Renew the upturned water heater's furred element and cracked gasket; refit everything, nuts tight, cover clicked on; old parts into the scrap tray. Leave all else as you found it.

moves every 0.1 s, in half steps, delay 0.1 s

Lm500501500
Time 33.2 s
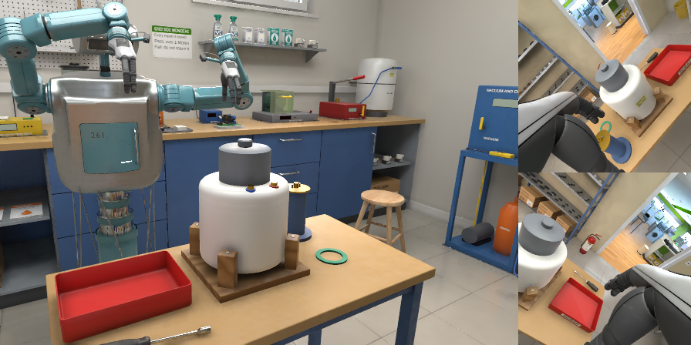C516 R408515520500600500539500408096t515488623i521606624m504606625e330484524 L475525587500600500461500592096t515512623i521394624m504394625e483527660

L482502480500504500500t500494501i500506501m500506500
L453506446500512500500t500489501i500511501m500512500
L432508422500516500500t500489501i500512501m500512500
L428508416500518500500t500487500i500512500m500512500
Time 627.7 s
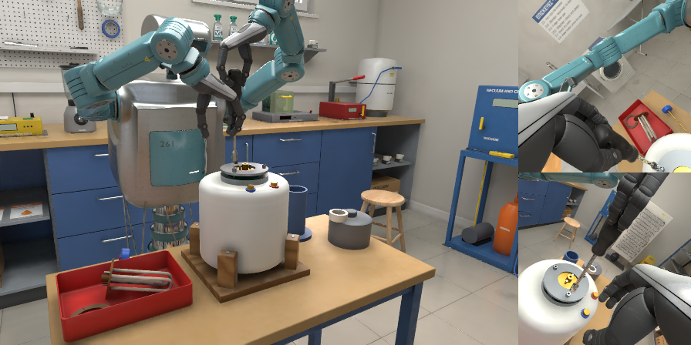C516 R477535460500599511584495554045t515517624i521577626m504577625e402513470 L486507482500600499586501551022t515472624i521433625m504436625e525494552

R466486505463454465500
R467486507466454461500
R471486509468454459500e438520484
R477484510472454456500
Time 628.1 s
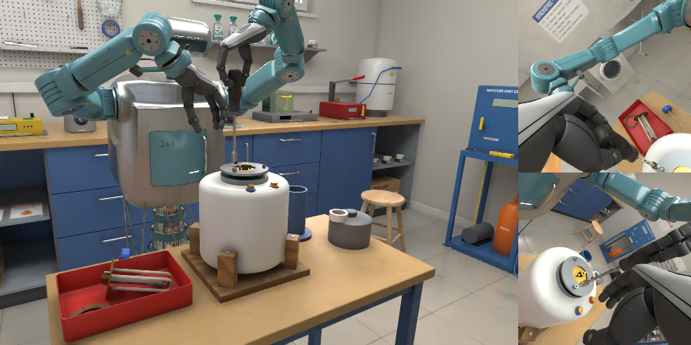C516 R471532460526596487560495580045t515517624i521577626m504577625e389516466 L486507482500600499586501551022t515472624i521433625m504436625e525494552

R483484514476454456500
R489482515482452454500
R494482517485452451500
R498482518491452449500
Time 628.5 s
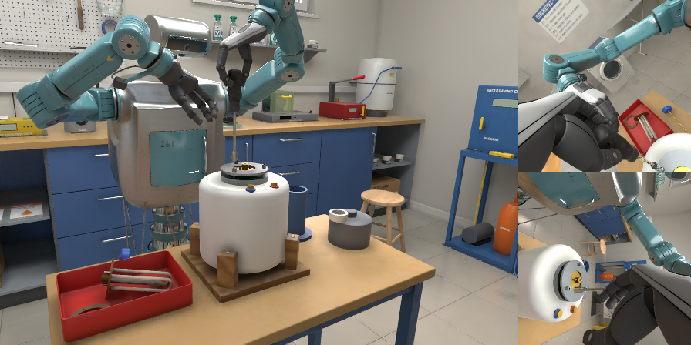C516 R469527463561578486527496596045t515517624i521577626m504577625e379523464 L486507482500600499586501551022t515472624i521433625m504436625e525494552

R500484518495454448500
R502484518499454448500
R502484516505452447500e522542504
R504484516509452447500
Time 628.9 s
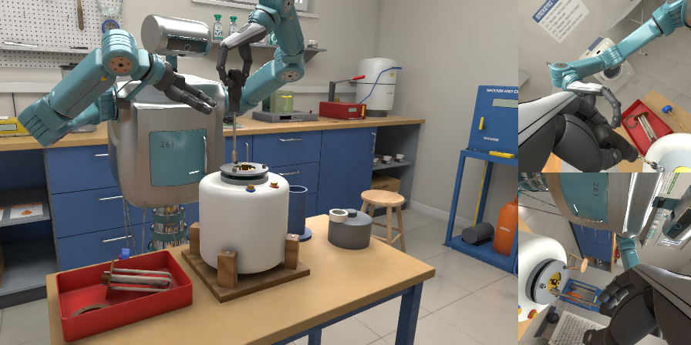C516 R470523468587549509492496600045t515517624i521577626m504577625e379533464 L486507482500600499586501551022t515472624i521433625m504436625e525494552

R506484516511454449500
R507486515513452449500
R507486515514456452500
R505492510509472469500
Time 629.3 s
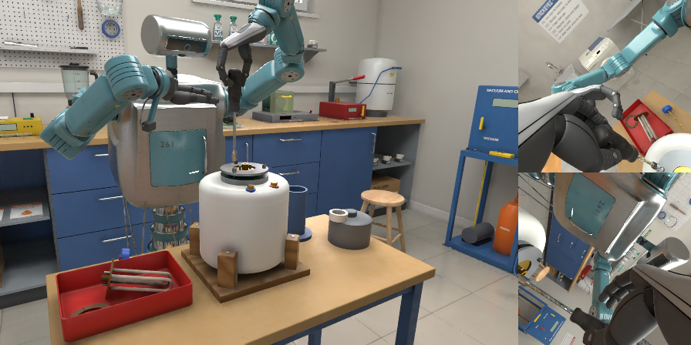C516 R471518472589513543457498590045t515517624i521577626m504577625e389541466 L486507482500600499586500551022t515472624i521433625m504436625e525494551

hold
hold
hold
hold
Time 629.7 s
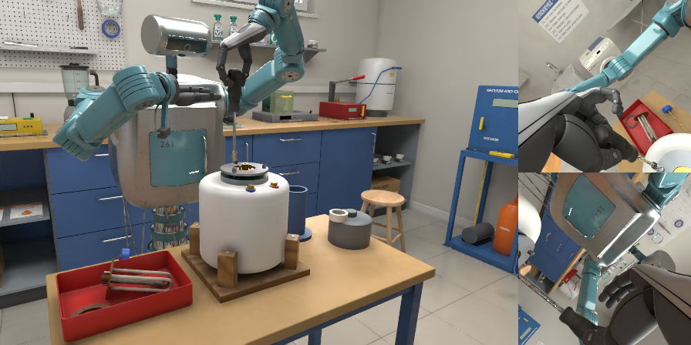C516 R471517473586503551449500586045t515517624i521577626m504577625e395542467 L486507482500600499586500551022t515472624i521433625m504436625e525494551

R517500510
R532500519500500500500
R538502524
R538502522500500498500
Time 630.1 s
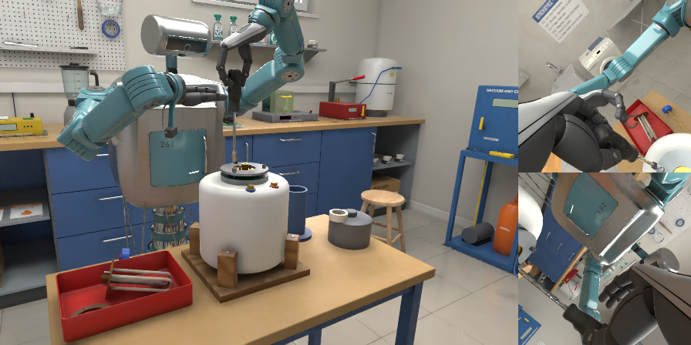C516 R476517476586503551449500586045t515517624i521577626m504577625e397542468 L486507482500600499586501551022t515472624i521433625m504436625e525494552

R538502522
R536502521
R521502514
R507500505
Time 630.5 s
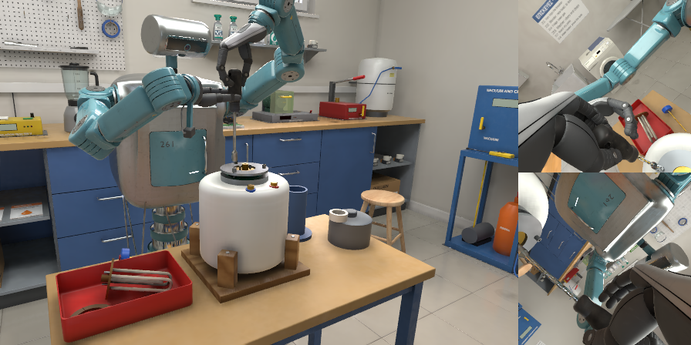C516 R484517480586503551449500586045t515517624i521577626m504577625e403542470 L486507482500600499586501551022t515472624i521433625m504436625e525494551

R500500500
Rt500503500i500496499m500498500
Rt500505500i500494499m500495500
Ri500494500
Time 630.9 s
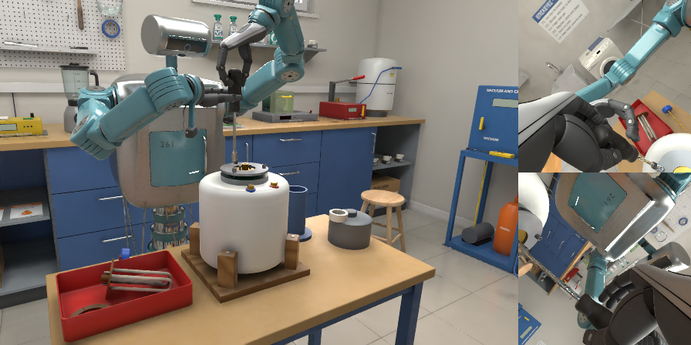C516 R484517480586503551449500586043t515518624i521575625m504576625e404542470 L486507482500600499586501551022t515472624i521433625m504436625e525494551

Rt500504500i500496500m500495500
Rt500504500i500496500m500495500
Ri500495500m500495500
Rt500504500m500501500
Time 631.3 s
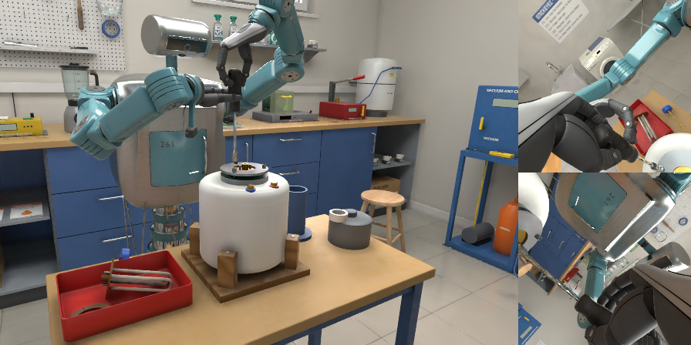C516 R484517480586503551449500586032t515523624i521569625m504571625e404542470 L486507482500600499586501551022t515472624i521433625m504436625e525494552

Rt500504500i500496500
Rt500504500i500500501m500502500
Rt500504500i500501500
Rt499504500
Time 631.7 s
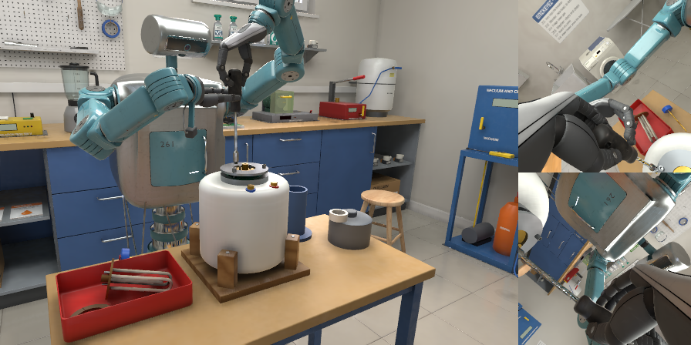C516 R484517480586503551449500586028t516527624i521568626m504572625e404542470 L486507482500600499586500551022t515472624i521433625m504436625e525494552

Rt499504500i500499499
Rt500508498i500491498m500497499
Rt501514495i499485496m500494498
Rt502519493i499483495m500492497
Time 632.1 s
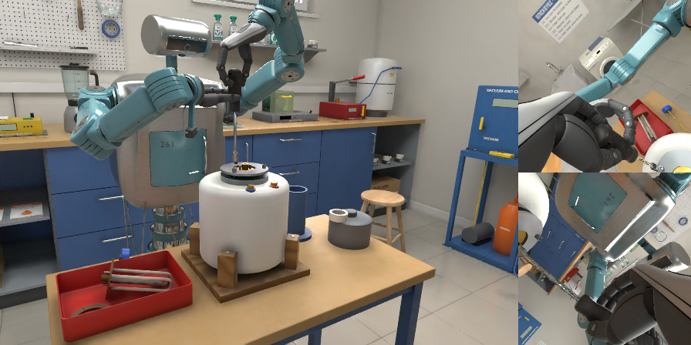C516 R484517480586503551449500586025t515529624i521567625m504572625e404542470 L486507482500600499586500551022t515472624i521433625m504436625e525494552

Rm500494498
Rt502520493
Ri500484495
Rt502521493m500494498
Ri499483495
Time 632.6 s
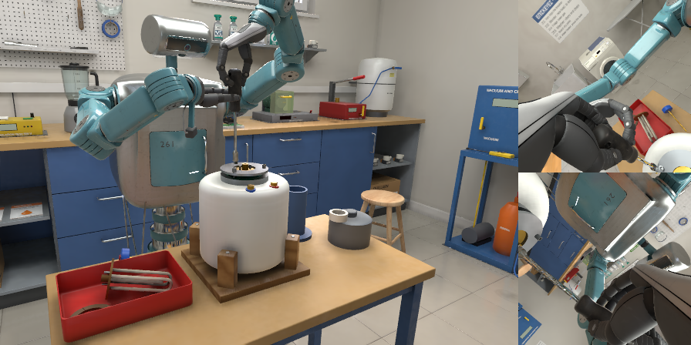C516 R484517480586503551449500586023t515530624i521566625m504570625e404542470 L486507482500600499586500551022t515472624i521433625m504436625e525494551

Rt502522492 Lt502483495i500511497m500505498
Lt499500500i500501500m500501500
Rt503523491i499482494m501493498 Lt500501500i500499500m500499500
Lt500501500i500498500m500498500
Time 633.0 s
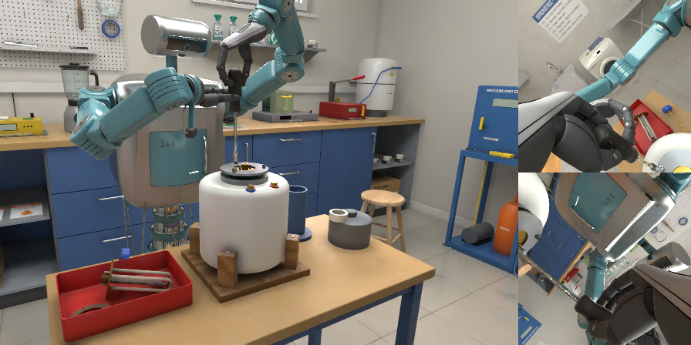C516 R484517480586503551449500586023t515530624i521566625m504570624e404542470 L486507482500600499586501551024t515473624i521433625m504436625e525494551

Rt503524491i499481494 Lt500501500i500498500m500498500
Lt500502500i500497500m500497500
Rt503525491 Lt501506500i500495500m500494500
Ri500480493m500493498 Lt501505500i500496500
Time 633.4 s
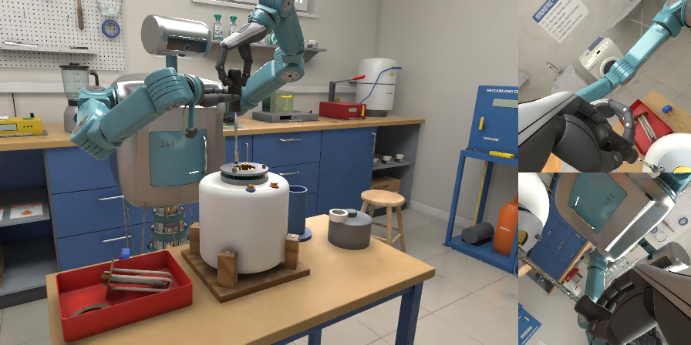C516 R484517480586503551449500586022t515530624i521566626m504569625e404542470 L486507482500600499586501551029t515475624i521430625m504433625e525494551

Rt503526490 Lt500503500i500499500
hold
L502488500t500504500i500497500m500495500
L502464500
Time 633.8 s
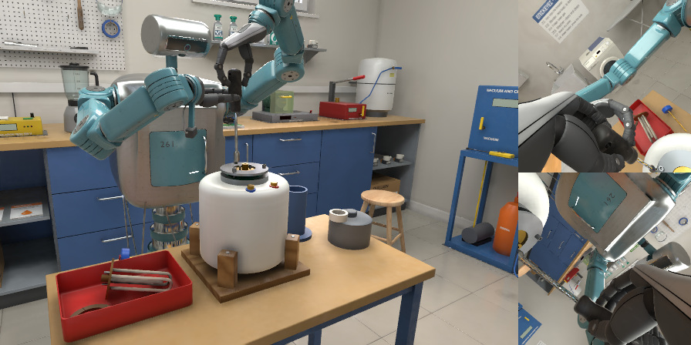C516 R484517480586503551449500586022t515530624i522565626m504570625e404542470 L486507482500600499586501551037t515479624i521427625m504428625e525494551

R488506483501514506500 L500446500t500503500
R468516455500538518500 L498440500
R451524430499556528500 L496454500
R449528425499562530500 L496476500
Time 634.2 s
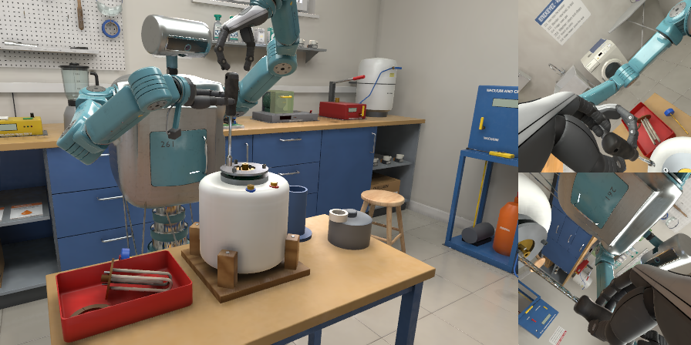C516 R480520474593511534466497594022t515530624i522565626m504570625e397544468 L486496482500600499586501551044t515482624i521424625m504424625e518490550

R453528426499562530500
R457528426499560530500
R457530428501560530500
R459536432503562530500e416480502
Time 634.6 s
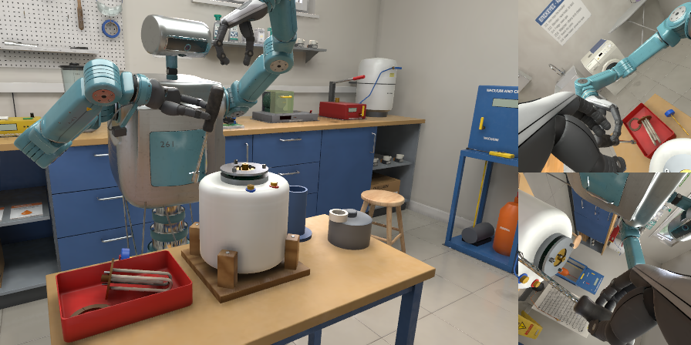C516 R470527456594532491512494599022t515530624i522565626m504570625e374546466 L486495483500600499586501551044t515482624i521424625m504424625e516488549

R464546437507562529500e424478505
R468554443511560527500e434484508
R475564450516560523500
R480572458522562520500
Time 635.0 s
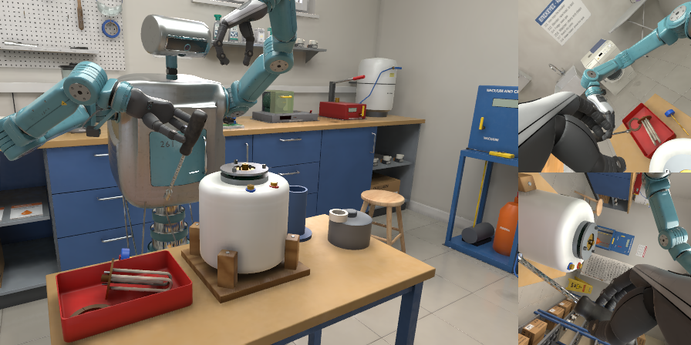C516 R461538442573552455555495584022t515530624i522565626m504570625e358543467 L486495483500600499586501551044t515482624i521424625m504424625e516488549

R482578464526560520500 L515516509500494500500t500505500i500495500m500495500
R487582465526560518500 L540548524500484500500t500511500i500490500m500489500e577524547
R491584467526560516500t504526490 L562576536500474500500t500516500i500485500m500485500
R491586467528560515500 L566586542500472500500t500513500i500487500m500487500
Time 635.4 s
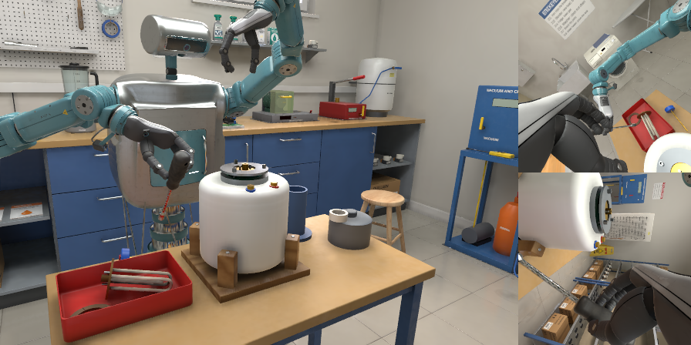C516 R457556433541569440586493551022t515530624i522565626m504570625e352542469 L491501485500600499582500557057t515489625i521417626m504417625e523490553

R486588463529562513500 L564586544500472502500
R484588459529562511500 L562584542500472502500
R484588461529562507500 L564584542502472500500e556544579
R484588461528562501500 L566584542502472500500e546540580
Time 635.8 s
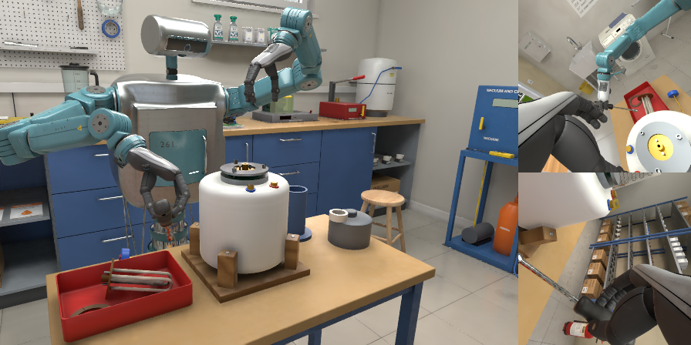C516 R452575426509583446600494507022t516530624i522565626m504570625e356546468 L505519494500600499568501573078t515499625i521407626m504407625e542501569

R484590459528562495500 L566584542500472500500e540544579
R484590457527562489500 L564586542500472500500e532542579
R482590458527562485500 L564586542500472500500
R480590458527562483500 L566584540502472500500
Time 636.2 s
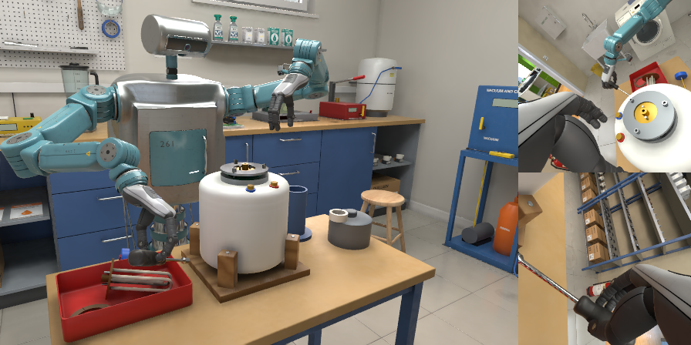C516 R448595418492593464592493462022t516530624i522565626m504570625e362554469 L519538503500600499551501586078t515499625i521407626m504406625e551510586

R480588460527562483500 L566582540502472500500
R478590460527562483500 L564584542500472500500
R478590460526560481500e535530513 L566586542500472500500
R480588462524558482500 L566584542500472500500
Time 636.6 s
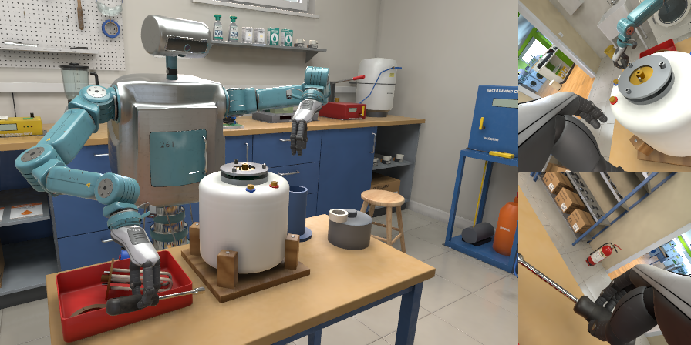C516 R443614410493599486565494424022t516530624i522565626m504570625e368563472 L534556511500600499532501595078t515499625i521407626m504406625e554519601

R483578467519548486500 L564584542500472500500
R490562481511530491500 L564586542500472500500
R495546490506514495500 L566584542502472500500
R500540496 L566584542502472500500
